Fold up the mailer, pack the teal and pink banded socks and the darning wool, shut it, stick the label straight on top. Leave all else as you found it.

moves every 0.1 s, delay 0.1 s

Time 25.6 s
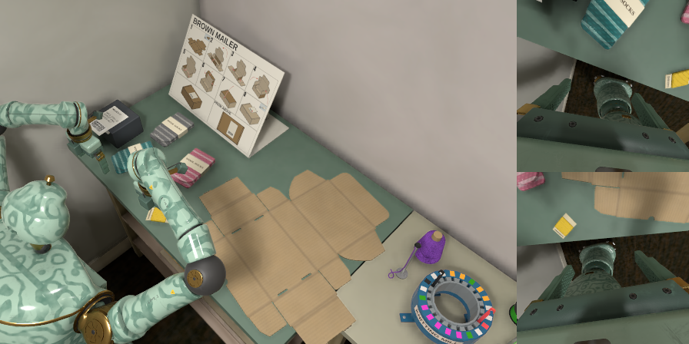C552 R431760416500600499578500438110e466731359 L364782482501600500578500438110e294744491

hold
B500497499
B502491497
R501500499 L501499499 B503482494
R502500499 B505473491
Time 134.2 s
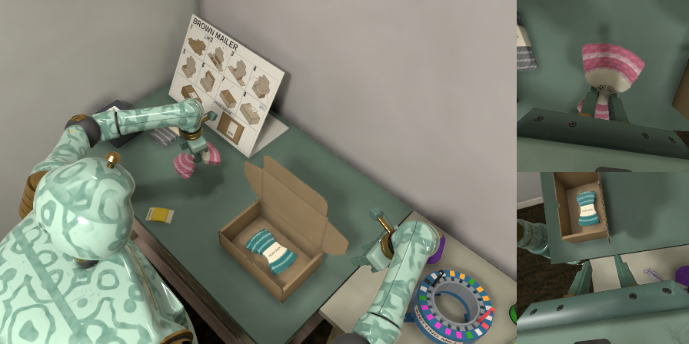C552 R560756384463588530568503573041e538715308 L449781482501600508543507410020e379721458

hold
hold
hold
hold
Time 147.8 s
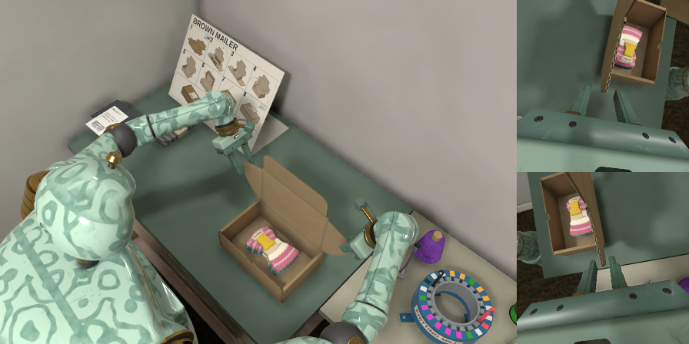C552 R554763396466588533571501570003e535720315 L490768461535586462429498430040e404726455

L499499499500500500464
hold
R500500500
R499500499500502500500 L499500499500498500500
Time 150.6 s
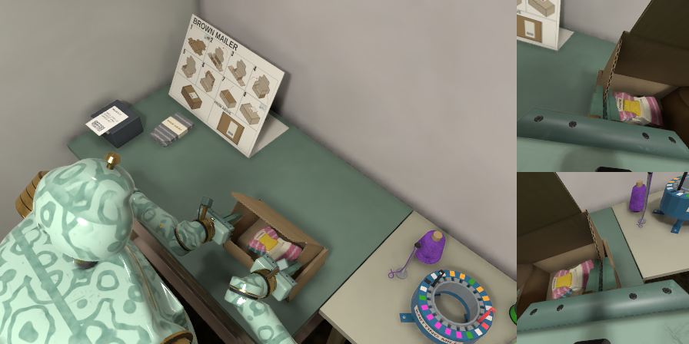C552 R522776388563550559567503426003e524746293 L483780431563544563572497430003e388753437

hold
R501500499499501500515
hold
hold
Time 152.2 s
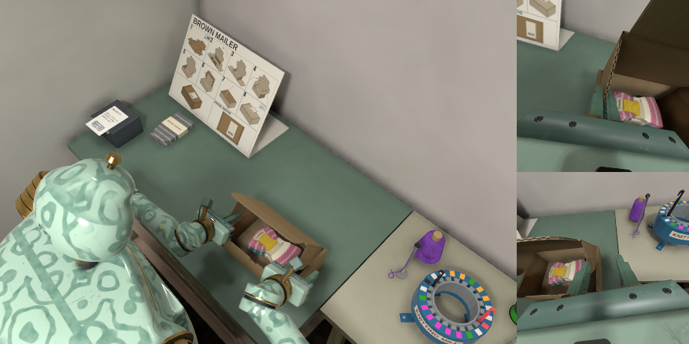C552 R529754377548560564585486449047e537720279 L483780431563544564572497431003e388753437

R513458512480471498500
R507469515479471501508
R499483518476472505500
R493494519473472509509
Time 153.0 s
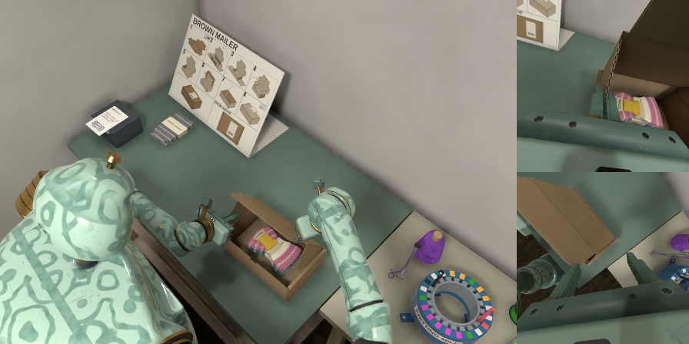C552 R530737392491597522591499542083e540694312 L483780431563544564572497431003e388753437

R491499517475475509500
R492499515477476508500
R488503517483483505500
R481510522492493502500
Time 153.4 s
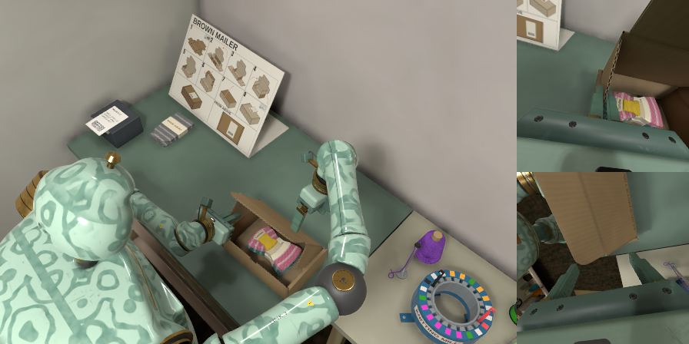C552 R526737399477595480567531568091e526689342 L483780431563544564572497431003e388753437

R476515525498498500500
R474518525
R478522516
R485527502
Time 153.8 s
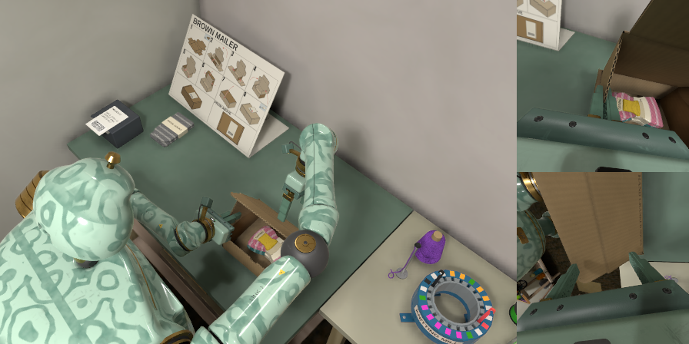C552 R515745410477594475564534569091e515694353 L483780431563544564572497431003e388753437

R490529492
R490528487
R492529490
R498531497500500500491
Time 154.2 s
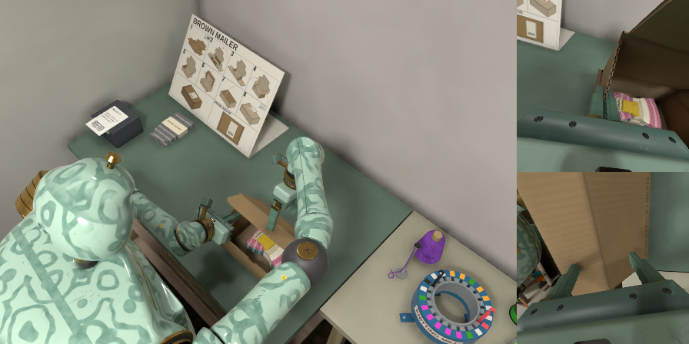C552 R510756407477594475564534569091e520701348 L483780431563544564572497431003e388753437

R502527501502500497500
R503518503507500493478
R505515504512501489500
R505515505514501488485
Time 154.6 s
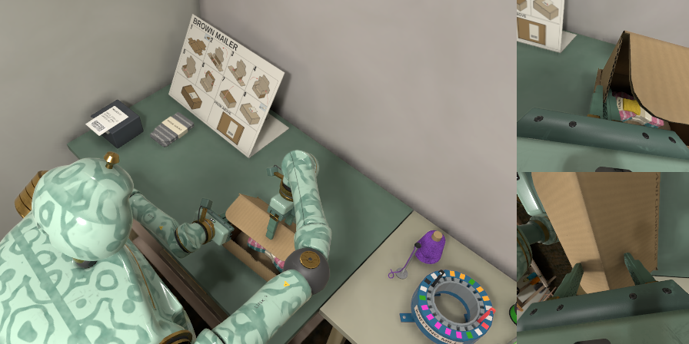C552 R511765407483597481566526571069e522705345 L482781432562544565573499432003e389753437

R505509505513500488500
R504508505513500488490
R505506506513500489484
R506504506511500490490
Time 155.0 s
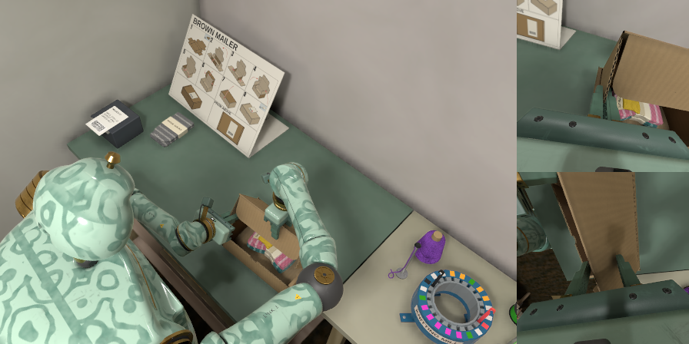C552 R513768409501600500568499573040e527707338 L483781431562546564573498431003e389753437

R507503506509501492490
R507502507508501493488
R505501505505500495500
R503501502502500498500
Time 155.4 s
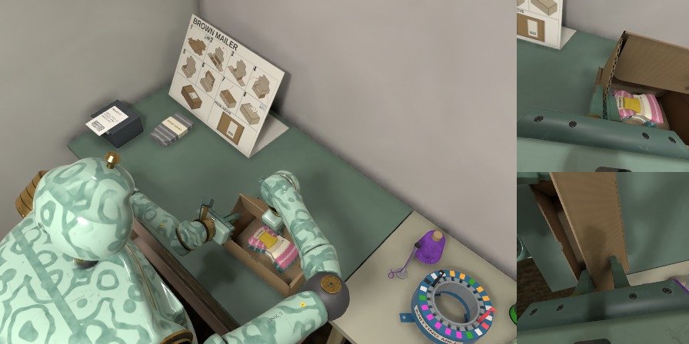C552 R515769412512598513567482572026e529708336 L483781432561546564573499432003e389753437

hold
hold
L500500498499501498515
hold
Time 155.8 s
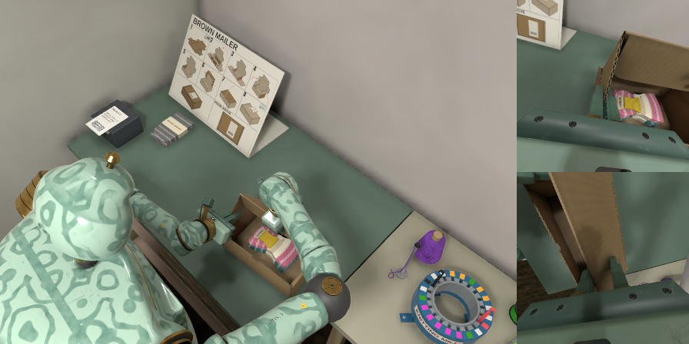C552 R515769412513598514567481572025e529708335 L483781431561546565573499432005e389753437

R501501501
hold
L498501499
L491504491
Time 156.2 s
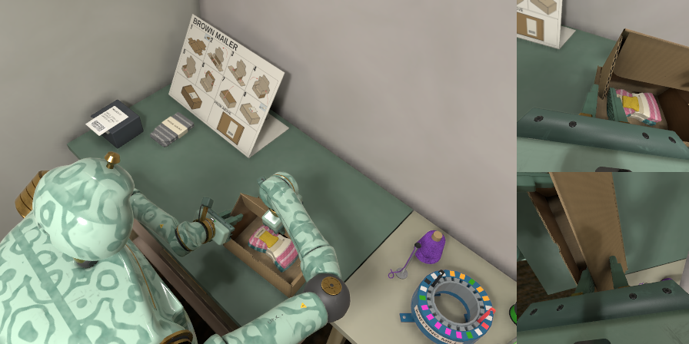C552 R515769412513598514567481572025e529708335 L483781431562546564573497431018e388753437

L481506488500501501500
L466501507501501503500e471489511
R500503498502500498500 L454494529504502505500e458471526
R496510493508499492500 L448490539507503510500e452459529
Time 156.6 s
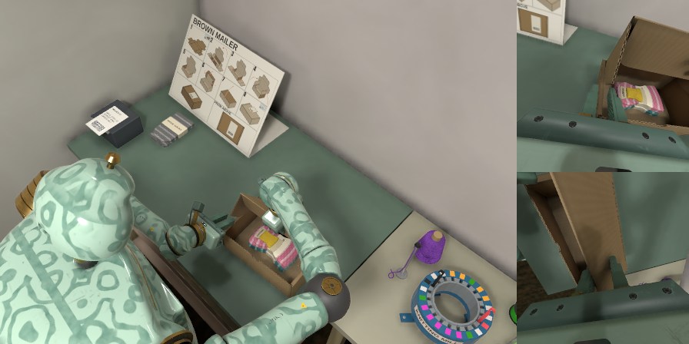C552 R516769412513598515567480572026e529709335 L471782432562547563572500430018e376748441

R492518487514498486500 L445488540510504515500e452453524
R491524485517498485500 L444488539511505516500e453447519
R491527487518499485500 L444489539511505517503e454444512
R493528490518500485500 L443493540511504517500e456444504
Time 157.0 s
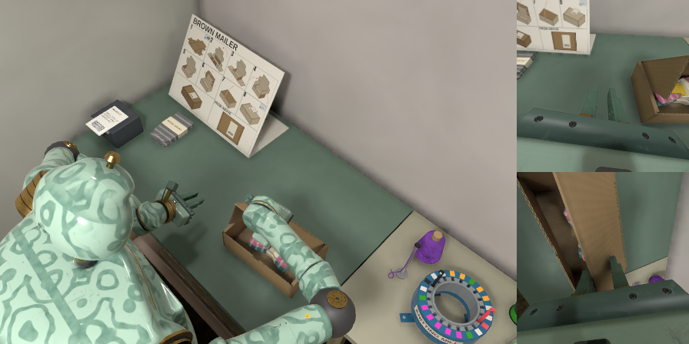C552 R511778407534586539557448564027e532717326 L444776451556550567562529427020e355725450

R494526493514500488508 L443497540511504516500
R495518494501500499500 L443501540511504517500
R497509496489500509510 L443503540511505517500
R498504497484500514500 L443504539511505516500
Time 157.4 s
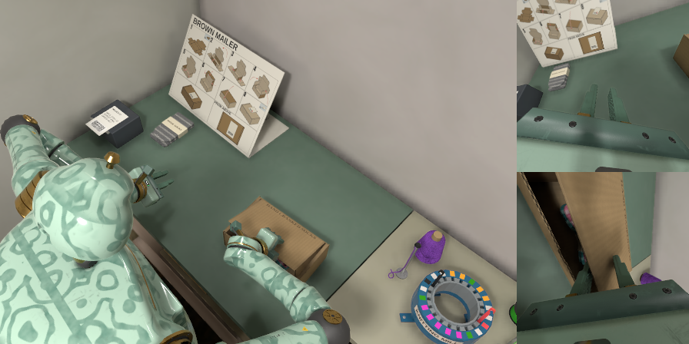C552 R509785405540580545553440560045e530723325 L423776467549550571548552430021e340703448

R498502496483500515511 L443504539511505516500
R496500494482500515500 L444504538511505517500
R494498492485500513516 L444504538511504517503
R493501492493500506500e501493504 L443503539511504516500
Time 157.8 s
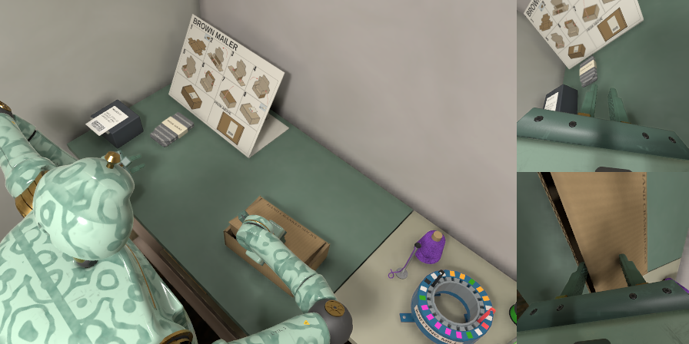C552 R508785403521595524563469571071e531718328 L398779485542549576527573438021e334690444

R494503492499500501505 L443503538511505516500
R494504492495500504500 L444503538511505517500
R495505494489500509500 L445503538511504517500
R496509496488500510500 L445503538511504516500
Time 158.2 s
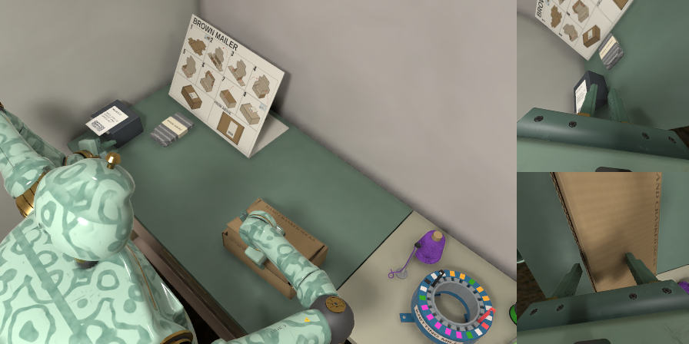C552 R505787399512598513565482574079e530717329 L370781505536544582499588453024e333687443

R497512497489500509500 L444503538511505516500
R498512498492500507500 L444503538511505516500
R499511499494500505500 L451503534510504515500
R500508499 L472501519506502509500
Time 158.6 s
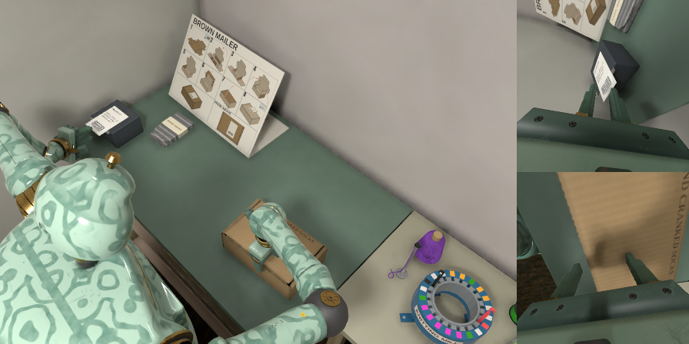C552 R504791398501600502566498575079e528719332 L349782520533539586477592467024e335695444

R501505499 L492501505
R501504499
R501502499
R501496499
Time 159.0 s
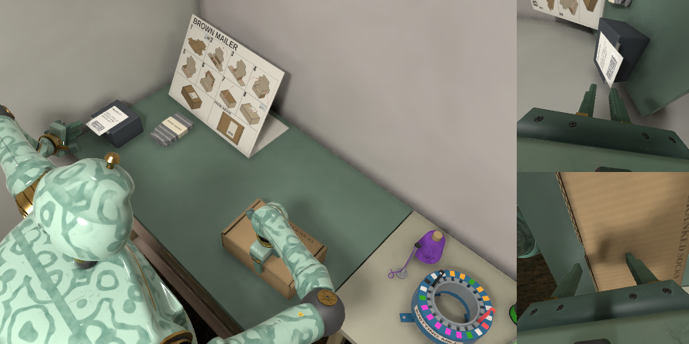C552 R504792399500600501566499575079e528719332 L344782523532538587472591470024e335696445

R502487501499501501468
R507471508501501501500
R514459514504502503460
R518456521512507509477
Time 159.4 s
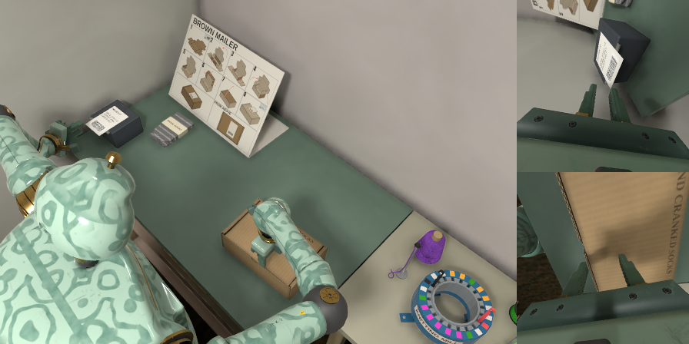C552 R507781402498600503567499574032e530713332 L344783523532538587472591470024e335696445

R521457524520512513468
R523457525523514515500
R521461523521512514500
R513477514512507509500
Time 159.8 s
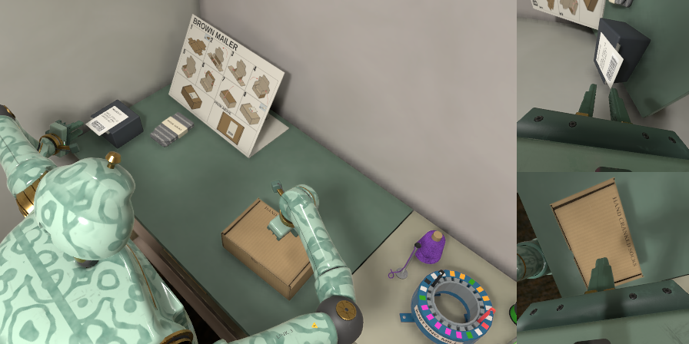C552 R515764411483593531579494561000e535712321 L345782523532538587472591470024e335696445

R504493505504502503500
hold
R500500499
hold
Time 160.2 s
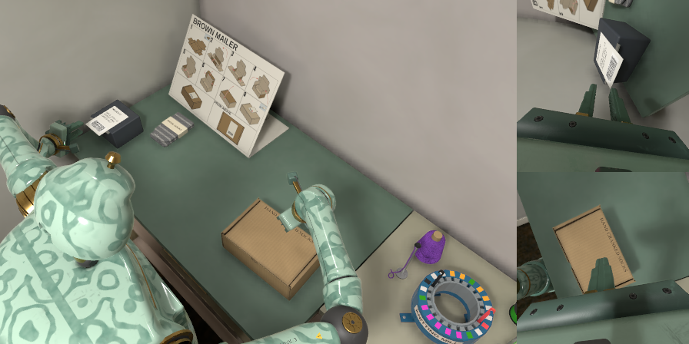C552 R517760414480590538582494557000e536712320 L344783523532538587472591470024e335696445

hold
L503507504504500496500
L508518510511500490500
L512522513514500488500
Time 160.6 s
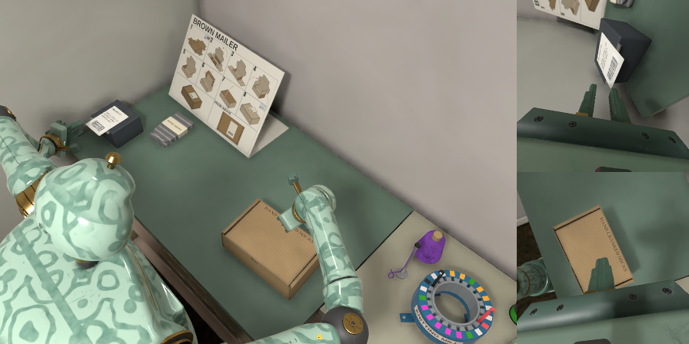C552 R518760413480590539582494557000e536712320 L345785524534532588477594475024e337705446

L514519513513500489500
L514512512510500492500
L513506512506500495476
L509502509503500497500
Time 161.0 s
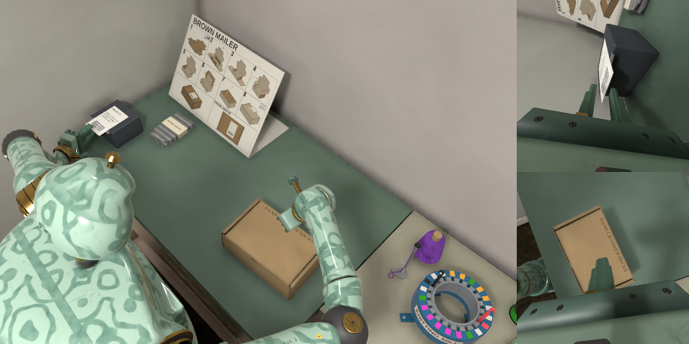C552 R518760414480590539582494557000e536712320 L352792531538511592492599491016e345724445

hold
hold
hold
L499491500
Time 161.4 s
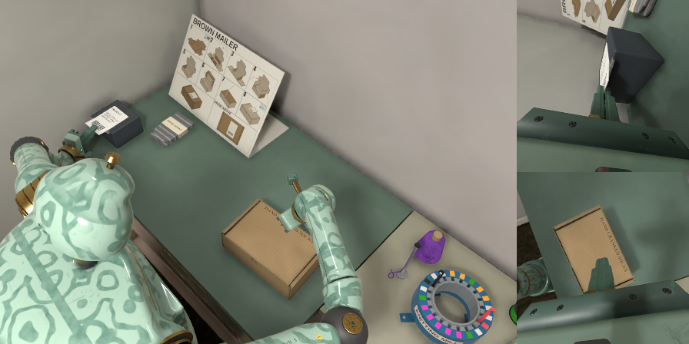C552 R517760414480590539582494557000e536712320 L353792532538510592493599492000e345726444

L498478499
L496462497
L495449494
L496458494
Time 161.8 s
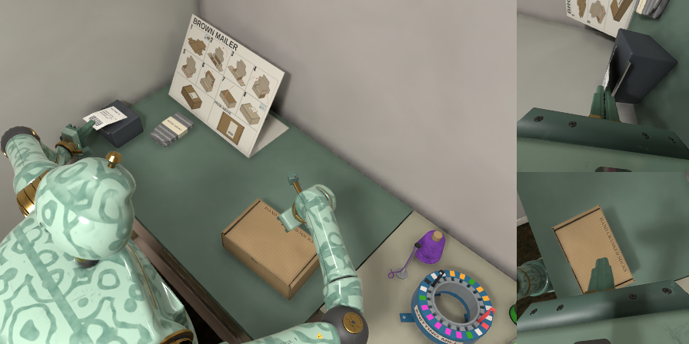C552 R517760414480590538582494557000e536712320 L351777531537510592493599492000e339708446

L499480497
hold
hold
L503499497
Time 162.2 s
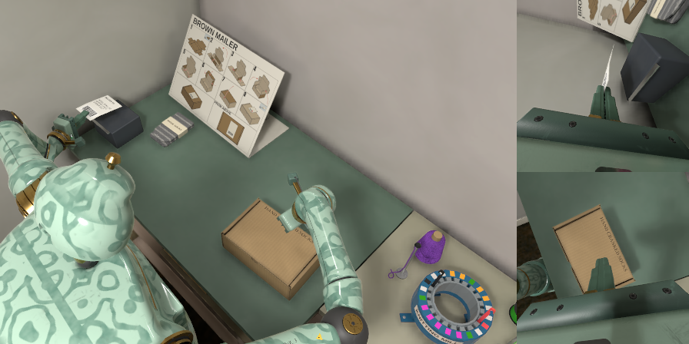C552 R517761414480590538582494557000e536712320 L351773530538510592493599492000e337703446

L521499482
L540499468500499500500
L549499461
L551499460
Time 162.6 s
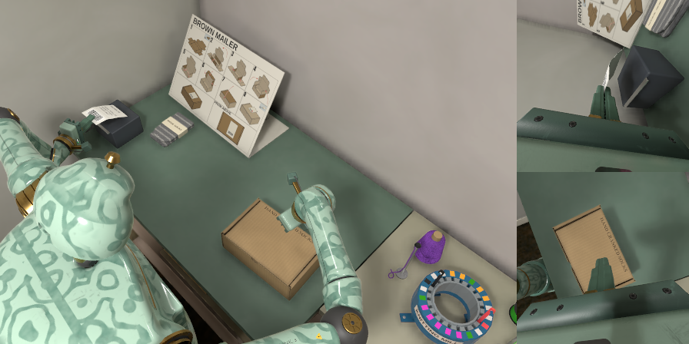C552 R518760414480590538582494557000e536712320 L366772518537510593493599492000e336698445

L551499460
L551499460
L551499460
L552500459
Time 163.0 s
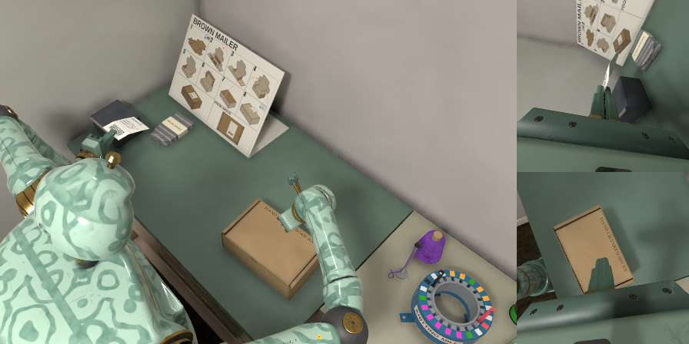C552 R517760414480590538582494557000e536712320 L385772502537510593493599492000e337700446

L552500459
L551499460e514529505
L550499460500500500500e520533506
L551499460e524538505
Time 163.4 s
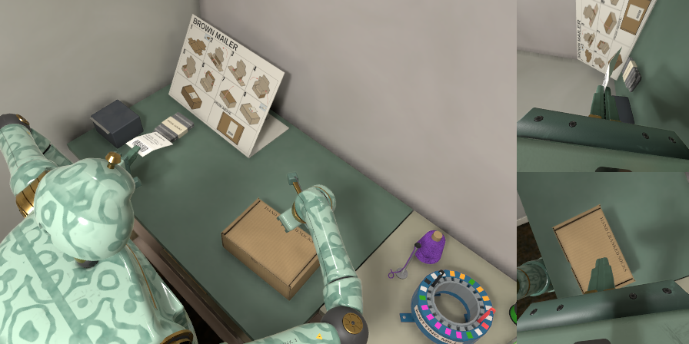C552 R517760414480590538582494557000e536712320 L410771482536510593493599492000e343713448

L552499461e528543502
L552499462e532545498
L553499464e537547494
L553500464e541546490
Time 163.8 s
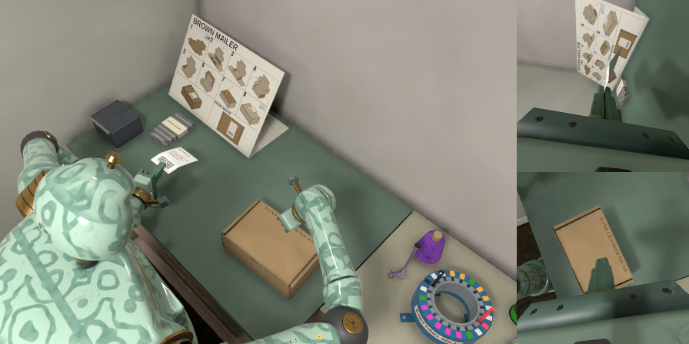C552 R518760414480590538582494557000e536712320 L430771467536510593493599492000e357732447

L554499465e545544486
L554499466e548540482
L553499464e550537478
L552499462e551532474
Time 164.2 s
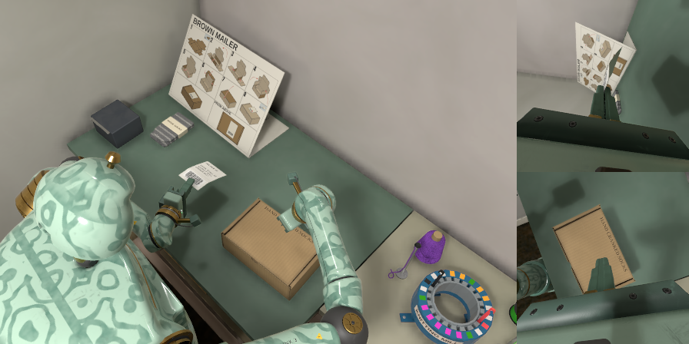C552 R518760414480590538582494557000e536712320 L453771451536510593493599492000e378751439

L550499460e551527470
L547498457e550522466
L545499454e548518462
L544500454e547513460
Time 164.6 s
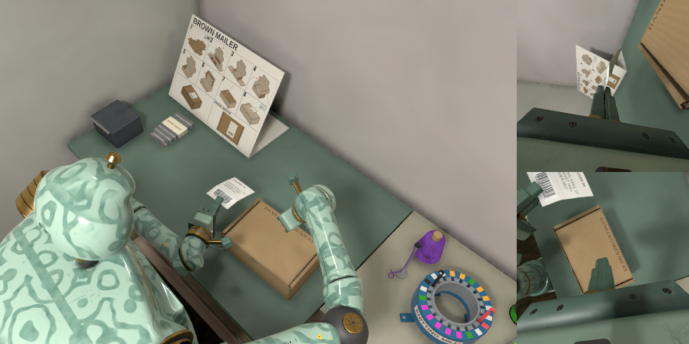C552 R518760414480590538582494557000e536712320 L475770433536510593493599492000e400761423

L542503456e544507461
L540507460500500500500e541502462
L538511464
L534512469500501500500
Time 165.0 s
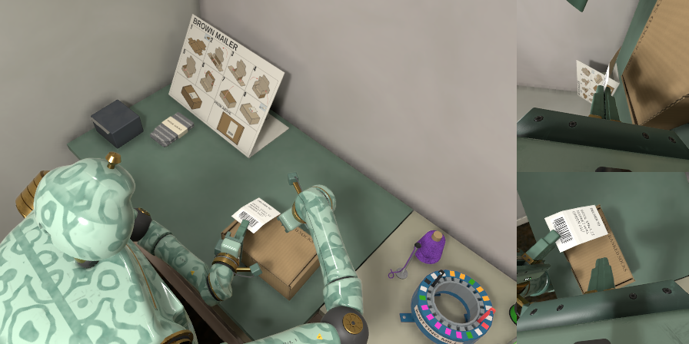C552 R518760414480590538582494557000e536712320 L493772414535510593493599492000e419763405

L521507481
hold
hold
hold
